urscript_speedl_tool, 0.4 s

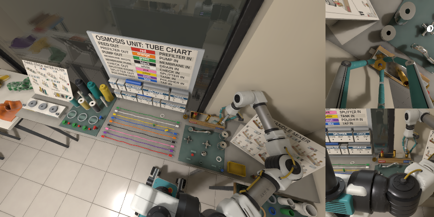R 444 889 426, 1 100 3, -98 0 19, 31, tips 0 -22 199, 22 6 199, -14 16 199. Base. Camera 971, -1 86 51, 100 1 0

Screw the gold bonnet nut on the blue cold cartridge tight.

speedl(in_tool([0.000, 0.002, 0.000, 0.00, 0.00, 0.01]), a=5)
rq_move(233)
set_thumb([0.000, 0.007, -0.002])
set_index([-0.006, -0.004, -0.004])
set_middle([0.011, -0.007, -0.006])
set_base([0.000, 0.000, 0.000])
